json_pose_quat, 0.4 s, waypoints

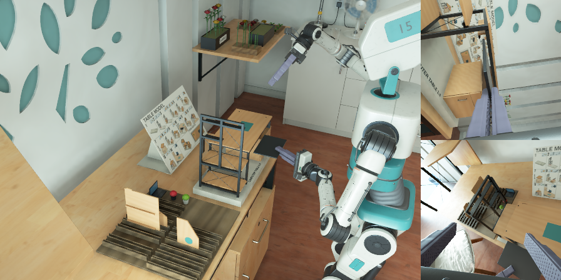R 505 -72 503, 38 65 -66, 35 -76 -55, 128. L 440 -31 195, 87 -49 0, 0 0 100, 4. Base. Camera 70 1590 1248, 34 -78 -52, -91 -41 2
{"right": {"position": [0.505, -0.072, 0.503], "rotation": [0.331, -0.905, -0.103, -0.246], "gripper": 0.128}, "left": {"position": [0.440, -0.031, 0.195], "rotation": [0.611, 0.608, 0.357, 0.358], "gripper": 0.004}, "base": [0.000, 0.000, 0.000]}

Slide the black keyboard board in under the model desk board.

{"left": {"position": [0.481, -0.030, 0.194], "rotation": [0.612, 0.608, 0.357, 0.359], "gripper": 0.000}}
